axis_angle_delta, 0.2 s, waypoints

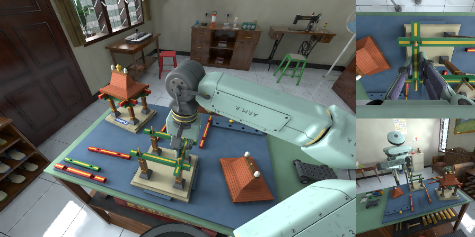R 526 -37 175, 1 0 -100, 34 94 0, 15. Base. Camera 239 -5 567, 75 -4 -66, -6 -100 0

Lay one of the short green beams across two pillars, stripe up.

position: 0.0 0.0 -0.3; gripper: 2.6
base: 0.0 0.0 0.0
